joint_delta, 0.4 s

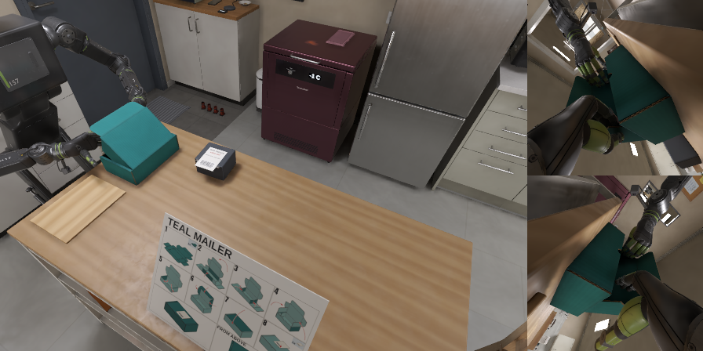R joints 7 33 -44 116 -49 -10 -9, 467 -41 957, 100 7 1, -7 99 10, 96, tips 15 -12 123, 21 106 124, 4 106 125, -12 107 121, -28 104 102. L joints -6 46 -21 114 -17 12 -30, 476 181 960, 100 -7 1, 7 99 -10, 0, tips 15 -36 124, 22 -49 123, 4 -50 125, -13 -52 120, -28 -52 109. Torso joints 460. Base. Camera 1353 -508 1702, -32 63 -71, 88 47 3

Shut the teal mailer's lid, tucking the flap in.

R424540517585498461496500t500500500i500500500m500500500r500500500l500500500 L502499499495501501502500t507480493i499507497m500504498r500501500l501503499 B500500500
